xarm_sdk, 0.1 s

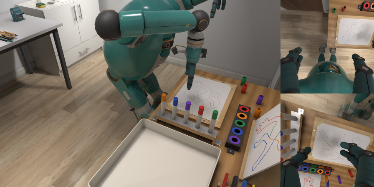R 387 -311 947, -1 3 -100, -32 95 3, 76, tips 0 -52 146, 12 41 143, -12 41 143. L 371 23 1128, 0 0 -100, 0 -100 0, 126, tips 0 75 145, 12 -74 147, -12 -74 147. Base. Camera 594 -1041 1424, -42 68 -60, 86 51 -1
right.set_servo_cartesian([387.3, -311.4, 946.8, 178.1, 0.0, -161.4])
right.set_gripper_position(510)
right.move_thumb(0.0, -51.5, 145.9)
right.move_index(11.5, 41.2, 143.4)
right.move_middle(-11.5, 41.2, 143.4)
left.set_servo_cartesian([371.5, 23.2, 1127.6, 179.9, 0.0, 0.1])
left.set_gripper_position(850)
left.move_thumb(0.0, 75.1, 145.4)
left.move_index(11.5, -74.0, 146.6)
left.move_middle(-11.5, -74.0, 146.6)
base.move(0.0, 0.0, 0.0)

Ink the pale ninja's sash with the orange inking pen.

right.set_servo_cartesian([379.1, -337.9, 950.8, 178.2, 0.0, -158.9])
right.set_gripper_position(393)
right.move_thumb(0.0, -43.0, 142.8)
right.move_index(11.5, 29.6, 130.7)
right.move_middle(-11.5, 29.6, 130.7)
base.move(-0.3, -0.2, 0.0)
